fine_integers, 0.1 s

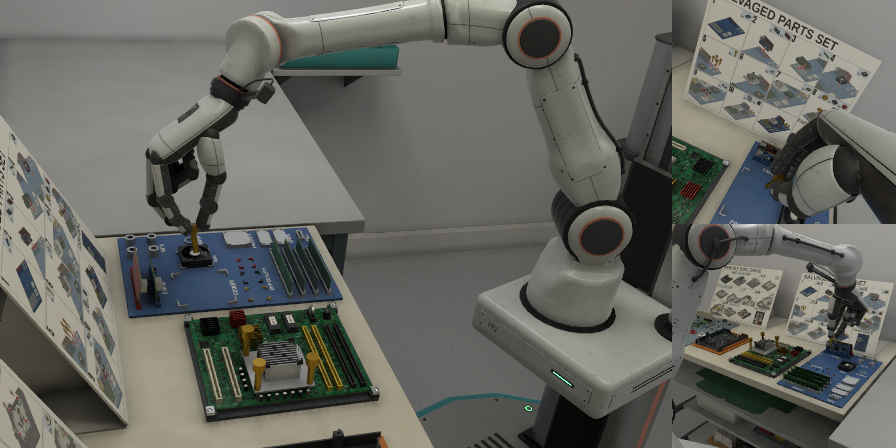R 646 -318 125, -4 24 -97, 92 -37 -12, 6, tips 21 54 176, 34 80 178, 9 81 178, -14 61 79, -31 60 72. Base. Camera 1209 690 791, -56 -66 -49, -80 60 11
64576,-31784,12469,-24274,-16189,-1520,588,2120,5350,17617,3418,8039,17759,918,8097,17817,-1416,6110,7915,-3122,5958,7222,0,0,0

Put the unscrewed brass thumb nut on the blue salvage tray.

65399,-36509,12467,-26626,-11827,-2253,0,2113,7429,16841,3182,7063,17389,846,6896,17228,-1436,6149,7871,-3034,5881,7219,-2,-3,-3
